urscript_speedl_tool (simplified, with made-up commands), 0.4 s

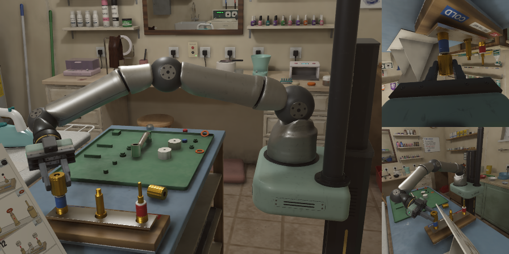R -324 416 855, 39 42 -82, 90 0 43, 35. Base. Camera 538, -1 32 95, 100 3 0

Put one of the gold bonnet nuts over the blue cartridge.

speedl(in_tool([0.009, 0.000, 0.005, 0.00, 0.00, 0.00]), a=5)
rq_move(195)
set_base([0.000, 0.000, 0.000])
